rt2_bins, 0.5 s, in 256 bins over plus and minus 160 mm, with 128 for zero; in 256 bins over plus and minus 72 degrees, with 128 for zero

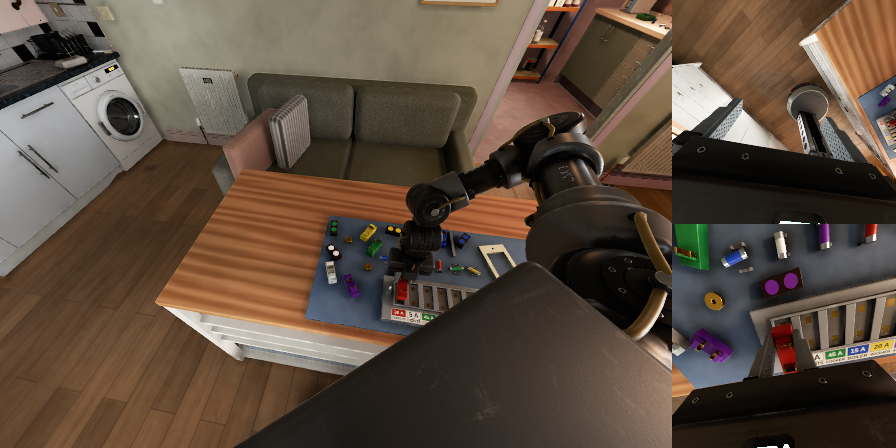R 326 -374 84, 0 0 -100, -61 -79 0, 25. L 463 432 568, 0 0 -100, 0 -100 0, 110. Base. Head -29 50. Camera 118 -37 741, 57 -31 -76, -48 -88 0

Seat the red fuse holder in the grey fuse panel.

0 128 128 124 128 128 128 255 128 128 128 128 128 128 0 128 128 128 128 128
